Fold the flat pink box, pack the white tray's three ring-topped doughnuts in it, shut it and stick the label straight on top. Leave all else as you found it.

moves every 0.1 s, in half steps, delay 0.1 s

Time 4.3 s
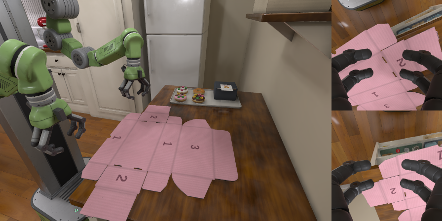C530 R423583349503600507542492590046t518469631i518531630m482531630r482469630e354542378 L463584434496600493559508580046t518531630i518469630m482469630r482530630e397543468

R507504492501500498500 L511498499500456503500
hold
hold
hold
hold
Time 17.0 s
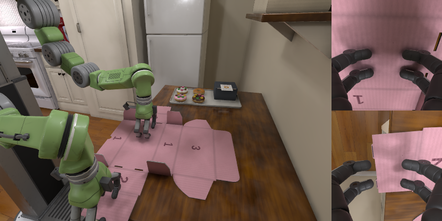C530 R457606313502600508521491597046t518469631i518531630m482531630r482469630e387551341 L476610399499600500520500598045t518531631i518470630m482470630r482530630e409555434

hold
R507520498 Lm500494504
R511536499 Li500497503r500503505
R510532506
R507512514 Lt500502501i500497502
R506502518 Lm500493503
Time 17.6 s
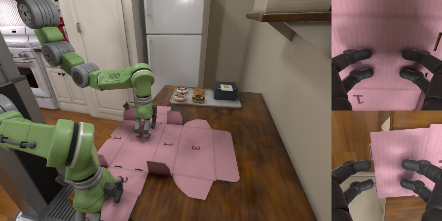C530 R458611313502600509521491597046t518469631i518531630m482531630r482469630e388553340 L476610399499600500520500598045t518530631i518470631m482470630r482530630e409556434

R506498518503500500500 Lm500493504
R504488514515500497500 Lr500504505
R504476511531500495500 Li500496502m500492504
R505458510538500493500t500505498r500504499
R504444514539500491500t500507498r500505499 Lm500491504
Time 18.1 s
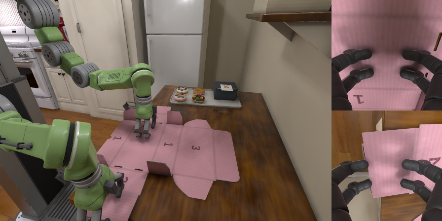C530 R459608316504598518521482596051t518464632i518531630m482531630r482465631e388552339 L476610399499600500520500598045t518531631i518470631m482471630r482531630e409556434

R507432522539500491500r500506499
R508434531536498494500t500508497r500507500
R510450538524498497500 Lm500490504
R511472536r500504501 Li500495503
R510496532 Li500495503r500505505
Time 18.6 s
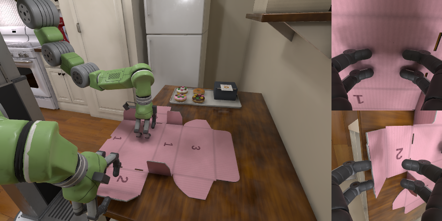C530 R460593321510589545518454587045t518470630i518531630m482531630r482471629e389546333 L476610399499600500520500598045t518531631i518470631m482470630r482531630e409556434

R509512529r500500502 Li500495502
R508522531t500501500r500498503 Lt500502500
R510520535t500497501r500495505 Lm500490503
R512494544t500496502r500491508
R514462554r500486510 Lr500506504
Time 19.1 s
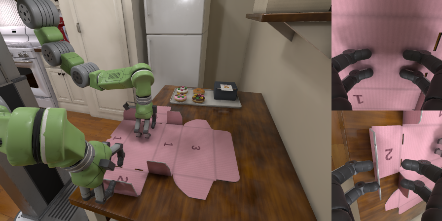C530 R461592328511589545518454587043t518472629i518531630m482531630r482480624e389548336 L476610399499600500520500598047t518532631i518469631m482470630r482530630e410555434

R518442571r500485509 Lm500490504r500507505
R521438586r500490504 Lt500500501r500507505
R523452599497500503500r500498500
R524472607493500502500r500503497 Lr500508505
R525498609490500502500r500505496
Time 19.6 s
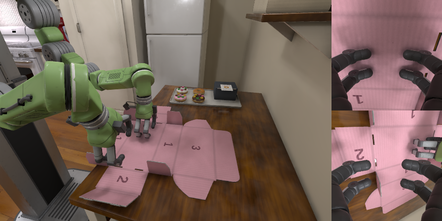C530 R465579347510589545519454587046t518469631i518531630m482531630r482464634e390545344 L476610399499600500520501598047t518532630i518469630m482469630r482530630e409556434

R523510599489500504500
R511488539487500502500
R498454477485500503500 Lt500499501i500496503m500491505r500509506
R491428443480500504500
R490424444479500506500 Lr500510506
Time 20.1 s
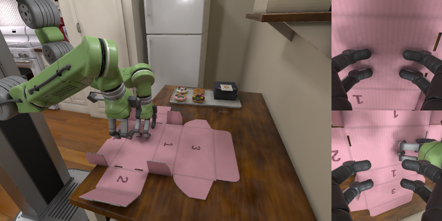C530 R469575362508594534520465592046t518469631i518531630m482531630r482469630e393544352 L476610399499600499520501598047t518532631i518468630m482468630r482530630e409556434

R494450464483500504500 Lr500510505
R499482486
Lr500510505
Li500496502r500511505
L493532502503502505500
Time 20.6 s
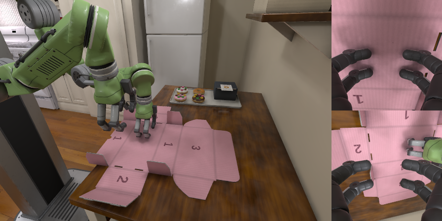C530 R467564354506597523520476595046t518469631i518531630m482531630r482469630e394533352 L476610399499600499520501598047t518531631i518469631m482469630r482530630e409556434

Lt500499501
Lr500511505
R504504498 L492532503
Lr500511505
hold
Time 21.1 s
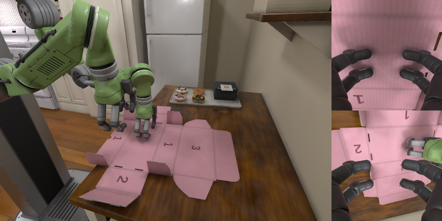C530 R467565354505597523520476595046t518469631i518531630m482531630r482469630e394533352 L476610399499600500521500598046t518531631i518469631m482469630r482531630e409555434

hold
R494518464510500498500t500501500i500497500m500497500r500503500e490506478
R486536427518500497500t500507500i500492500m500492500r500508500e480508456 Lr500512505
R480546406524500497500t500510500i500488500m500488500r500512500e478514446 Lm500490504
R480544406522500495500t500509500i500493500m500493500r500508500e483516446
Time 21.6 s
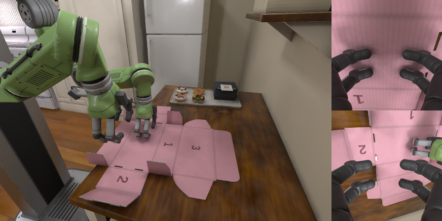C530 R465569345507595531520468593037t518473631i518526631m482526631r482474630e392534348 L476610399499600500521500598046t518531631i518469631m482469630r482531630e409555434

R479544408522500495500t500504498i500494497m500494497r500506497e487516447
R480542409522500495500t500497500i500498500m500498500r500502500
R482542411522500495500t500500501i500498501m500498501r500502501 Lm500489504
R482544411521500494500t500503501
R482548413521500494500t500503499i500497499m500497499r500503499
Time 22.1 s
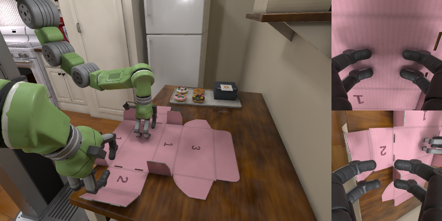C530 R459580322510586551518448584025t518478631i518519630m482519630r482481630e389537333 L476610399499600500521500598046t518531631i518469631m482469630r482531630e409555434

R483556422520500496500t500510495i500485493m500485493r500514493 Lm500489505
R492570457513502498500t500502500i500499500m500499500r500501500
R501586498i500504502m500503502r500497502 Lr500512506
R511586546 Lm500488505
R517574572
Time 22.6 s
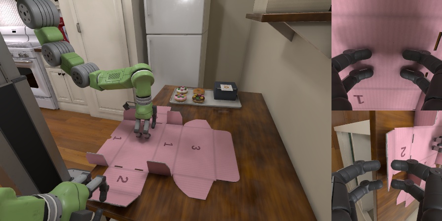C530 R457597311513578561516438577017t518483630i518516630m482515630r482484630e391540322 L476610399499600500521500598046t518531631i518469630m482470630r482531630e409556434

R514544554e493558533 Le500504500
R507516522500500500500m500501500e495536515 Li500495503e500502500
hold
Lt500499501i500495502
Lm500487504
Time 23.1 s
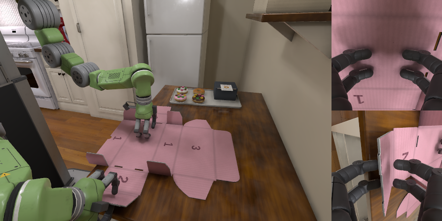C530 R459604319513579560516438577020t518482631i518518631m482518631r482483630e389551328 L476610399499600500521500598046t518531631i518469631m482469630r482531630e409555434

R502502501
R500502503 Lr500512505
Lt500500501
hold
Lm500489505r500513505
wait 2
Rt500505500i500495500m500495500r500505500
Lm500489505
Rt500505500i500495500m500495500r500505500
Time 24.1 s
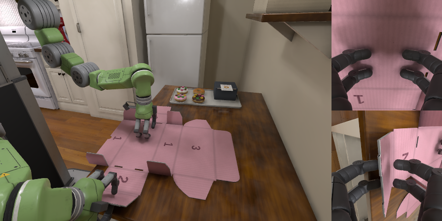C530 R458604320513579560516438577018t518483631i518518631m482517631r482483631e389551328 L476610399499600500521500598046t518531631i518469631m482468630r482531630e409555434

Rt500503500i500495500m500495500r500505500 Lm500490505
Rt500503500i500495500m500495500r500505500
Rt500503500i500495500m500495500r500505500
Rt500504500i500495500m500495500r500505500 Lt500500501
Rt500504500i500495500m500495500r500502500
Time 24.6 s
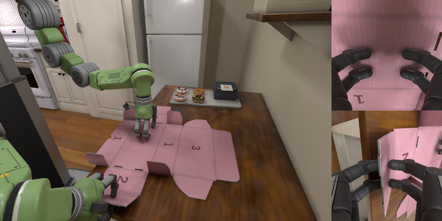C530 R458604320513579560516438577004t518490631i518510631m482509631r482491631e389551328 L476610399499600500521500598046t518531631i518469631m482468630r482531630e409555434

Rt500500499i500499499m500499499
Rt500503496i500494495m500493495r500507495 Li500496502
Rt500507494i500488491m500487491r500514491 Lm500490505
Rt500510493i500484489m500483489r500517488
R503490503m500484489
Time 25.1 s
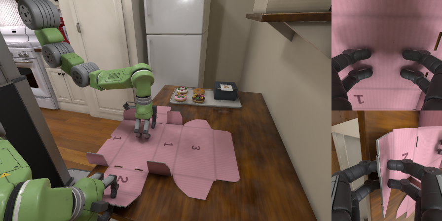C530 R458604320513579561516438577000t518492630i518508630m482508630r482492630e389551328 L476610399499600500521500598046t518531631i518469631m482468630r482531630e409555434

R503472508r500516490
R505452515492500501500t500508495
R508440528480500504500
R510440535469500508500t500507496 Lr500512505
R511450539464500508500
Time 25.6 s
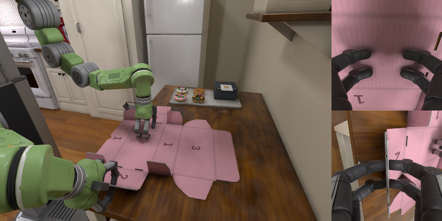C530 R459595324512584553518445582000t518493629i518507630m482508630r482493630e388550331 L476610398499600500521500598047t518531631i518469631m482469630r482532630e409555434

R511460539464500508500 Lm500490505
R511466539464498508500 Li500497502r500511506
R512468542464500508500
R512472544461500509500
R512476550461500509500 Lm500491505
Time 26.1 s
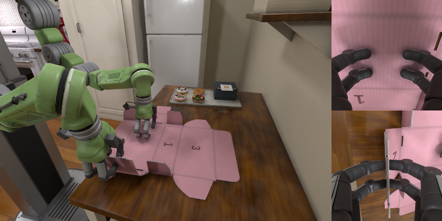C530 R461585332505597523521476595000t518493629i518507630m482508630r482493630e389546343 L476610398499600500521500598047t518531631i518469631m482469631r482532631e409555434

R514478551460500510500e509472550
R515482553464500508500e509470550 Le502508501
R514488554468498507500 Lr500510505
R514494554472500505500
R514496557474500506500
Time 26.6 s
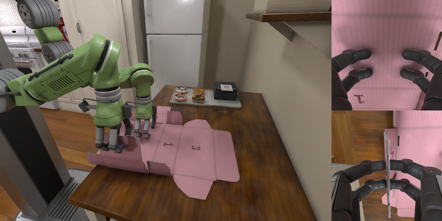C530 R463581344499600491521509597000t518493629i518507630m482508630r482493630e391540355 L476610398499600500521500598047t518531631i518468631m482469631r482532631e409555434

R512500544480500504500
R508502525490500502500 Li500498501
hold
hold
hold
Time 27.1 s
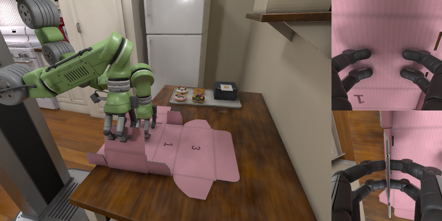C530 R465580351496598479521521596000t518493629i518507630m482508630r482493630e393539362 L476610398499600500521500598047t518531631i518468631m482469631r482532631e409555434

R503500500t500503498i500491495m500491495r500508496
R503498500t500500499i500499500m500499500r500501500 Lm500491504
R503486500t500499500i500501500m500501500r500499500
R503468500502500501500t500499500i500502500m500502500r500499500 Li500499501r500509505
R504444501508500499500t500498500i500502499m500502499r500498499e501448493 Le500508500
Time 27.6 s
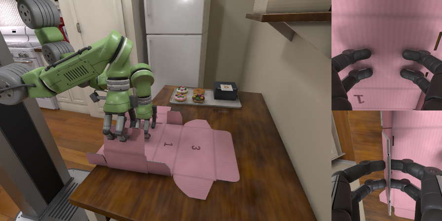C530 R465579350496598480521521596001t518492630i518509631m482509631r482492631e393538362 L476610398499600500521500598047t518531631i518468631m482469631r482532631e409555434

R505434504518500497500t500497499i500502499m500502499r500498499e498436487 Le500510500
R505446510526500494500t500491500i500508499m500508499r500491499e494448482 Lm500492504e500510500
R507472514531500495500t500486502i500513500m500513500r500486500e496476480
R510488519534500495500t500483502i500517501m500517501r500482501e499498480
R511492520535500493500t500486502i500515501m500515501r500485501e499504480
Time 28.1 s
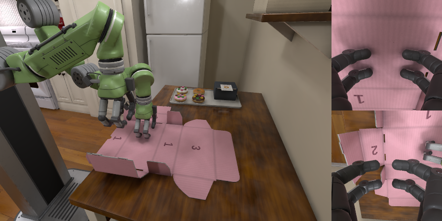C530 R466566353500600499521501598023t518480631i518519630m482519630r482481630e393527358 L476610398500600500521500598047t518531631i518468631m482468631r482531631e409556434

R510494522535500493500i500510500m500509500e496506480 Li500500501
R510496519532500493500e496506480 Le499498502
R506498511521500497500
Rt500500499 Lr500509504
hold
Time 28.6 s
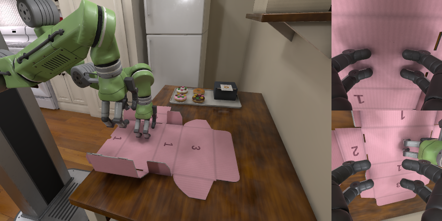C530 R468565358505597524520476595047t518468632i518531631m482530631r482469631e393528354 L476610398500600500521500598046t518531631i518468631m482468631r482532631e409556434

hold
Lm500493504
L492526506t500499500i500503500m500499502r500502502
L493492508t500493500i500509500m500508501r500492501
R503504508497500500500 L497450510t500490499i500512500m500512500r500488500
R508512546486500504500 L499414520500500500500t500488499i500512499m500513499r500487499
R512520584472498508500 L491402532498500493500t500491500i500505500m500506499r500494499
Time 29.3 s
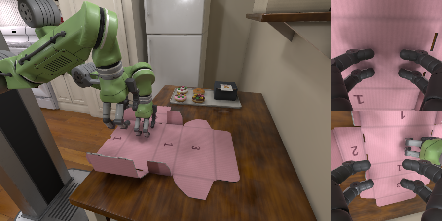C530 R469566358504597523521476595047t518469631i518531631m482530631r482469631e393528354 L476607399497600501521500598033t518525631i518475631m482474632r482526631e410554434

R513536601468498510500 L479422558497500485500t500495500i500505500m500506500r500495500
R514554597471500509500 L471440580495500478500t500503498i500506497m500507497r500493497
R513578577484500507500 L458460585494500474500t500495494i500519490m500519490r500481490
R510596553493500502500 L449472578495500469500t500499500i500501500m500501500r500499500
R503608527 L435488560495500466500t500496499i500504499m500504499r500496499
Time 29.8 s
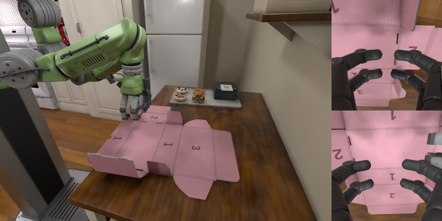C530 R472577379496600501521500598047t518469631i518531631m482530631r482469631e400530368 L471589414512599497521501598013t518517628i518488627m482489627r482512627e398556444

R501610508 L425504541495500466500t500501503i500491505m500491505r500508505
R497612500e494550498 L437536525495498475500t500501502m500494503e426530528
R498610499e494524498 L460562513497498485500e420534532
R498594499 L482552506
R501570498 L493522502
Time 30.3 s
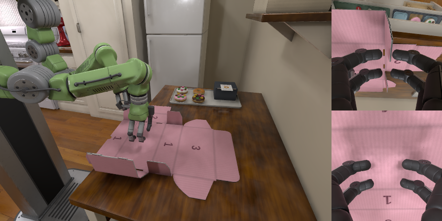C530 R473605383496600500521501598047t518469631i518531631m482530631r482469631e400542370 L458594424535593493520500598015t518516630i518485630m482485630r482515630e371568455

R500538497
R494530495m500502502
R494530495m500503502
Rt500500501m500503503r500499503
Ri500500502
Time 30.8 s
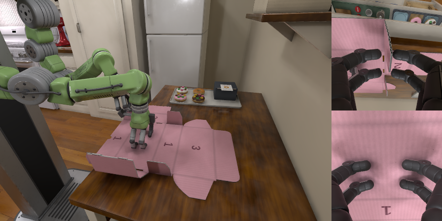C530 R474611384498600500521500598046t518469630i518531629m482529629r482470629e400543370 L456597424537593492520500598016t518516631i518484630m482484630r482515630e369569456

Rm500504504
Rt500500502i500501503r500498504 L504502498
Rm500505504 L507504498
Rt500501502i500501503m500505504r500498504
Rr500498504
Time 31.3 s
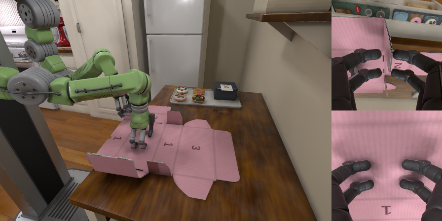C530 R474611384499600500521500598046t518469630i518531630m482529629r482470629e400544370 L457597424537593492520500598016t518516631i518484630m482484631r482515630e369569456

Ri500501503m500506504
Rm500506504r500497504
Rr500497505 Lt500496500i500503500m500503500r500497500
Ri500501503m500507504r500496505 Lt500494500i500504500m500505500r500495500
Li500505500m500505500
Rt500500501 Lt500496500i500505500m500505500r500495500
Rm500508504r500495504 Lt500497500i500505500m500505500r500495500
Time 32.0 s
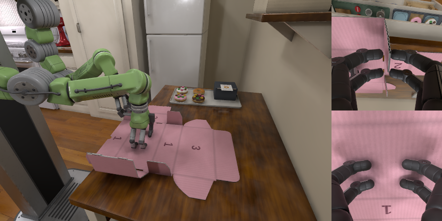C530 R474610384499600500521500598046t518470631i518531630m482530630r482470630e400544370 L457597424537593492520500598008t518511631i518487630m482488631r482512630e369569456

Lt500497500i500505500m500505500r500495500
Rt500499501 Lt500496500i500505500m500505500r500495500
Rm500509504r500494504 Lt500500499i500501499m500501499r500499499
Lt500498497i500506496m500505496r500495496
Rr500494505 Lt500495495i500510493m500509493r500490493
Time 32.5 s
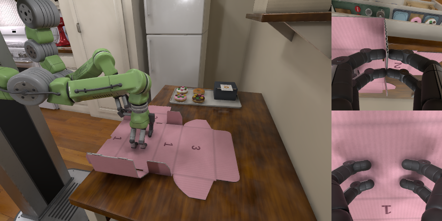C530 R474610384499600501521500598046t518469631i518531631m482530630r482470630e400544370 L457597424537593492520500598001t518508631i518492631m482493631r482507631e369569456

L506500500t500493495i500512492m500511492r500488492
Rr500494505 L516492500t500494496m500511493
Rm500510505r500493505 L528486501
Ri500502502m500510504 L543480500
L551476493i500511493
